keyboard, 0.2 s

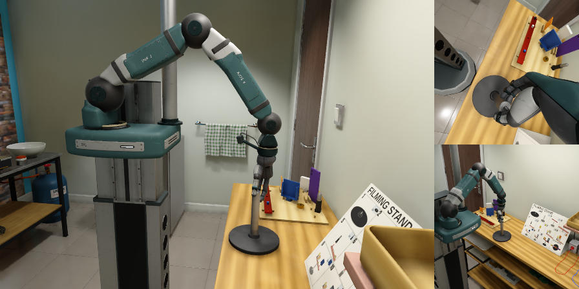R 136 347 824, -29 80 -53, 38 60 70, 32, tips 16 22 124, 24 67 125, 6 71 126. Base. Camera 511, 0 21 98, 100 -2 0

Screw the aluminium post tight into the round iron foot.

> d1 s1 e24 x15 thumb 0 2 0 index 0 -1 0 middle 0 -1 0
